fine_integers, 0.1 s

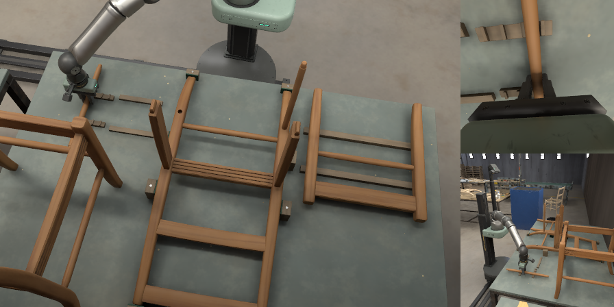R 559 -486 18, 0 -1 -100, 5 -100 1, 20. Camera 1312 177 1386, -43 -6 -90, -20 98 3
55889,-48567,1817,31339,722,63,1963

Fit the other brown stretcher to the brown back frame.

55889,-48568,1917,31339,713,69,0
